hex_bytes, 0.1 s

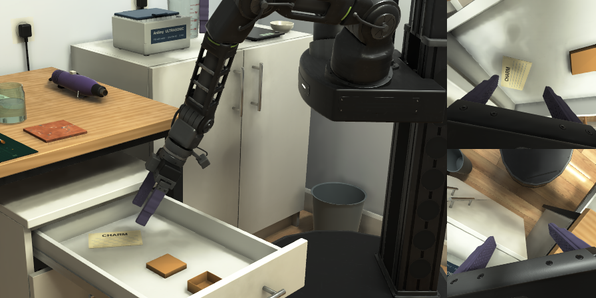R -47 351 1961, 0 100 0, 1 0 -100, 110. L -180 706 1474, -50 86 -10, 19 0 -98, 94. Camera 1282, 1 35 94, 100 -2 0

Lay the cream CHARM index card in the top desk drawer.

80080080080080080000081387A6F380080080025C
